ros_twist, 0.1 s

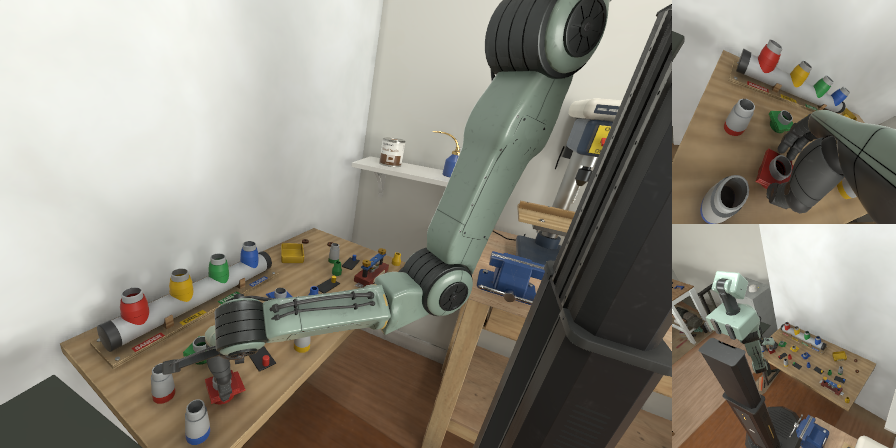R 479 229 48, 0 0 -100, 76 -65 0, 50, tips 19 22 148, 31 92 150, 8 91 149, -14 48 74. Base. Camera 120 588 610, 35 -85 -38, -90 -41 10

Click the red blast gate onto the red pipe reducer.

twist: {linear: {x: 0.000, y: 0.000, z: 0.000}, angular: {x: 0.00, y: 0.00, z: 0.00}}
gripper: {position: 0.050}
thumb: {thumb_x: 0.000, thumb_y: 0.000, thumb_z: 0.000}
index: {index_x: 0.001, index_y: -0.025, index_z: 0.000}
middle: {middle_x: 0.000, middle_y: 0.000, middle_z: 0.000}
ring: {ring_x: 0.000, ring_y: -0.001, ring_z: 0.011}
cmd_vel: {linear: {x: 0.000, y: 0.000}, angular: {z: 0.00}}
